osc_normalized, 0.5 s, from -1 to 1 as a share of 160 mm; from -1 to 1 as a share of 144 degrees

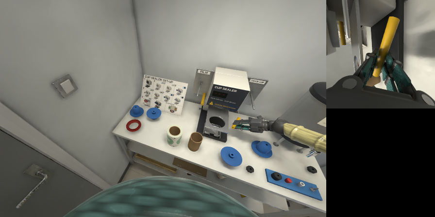R 694 -492 141, 45 68 -57, -45 -38 -81, 21. Base. Camera 131 1 848, 70 5 -72, 7 -100 0

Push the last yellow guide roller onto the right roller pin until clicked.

[-0.300, 0.101, 0.367, -0.006, -0.047, 0.128, 1.00, 0.000, 0.000, 0.000]
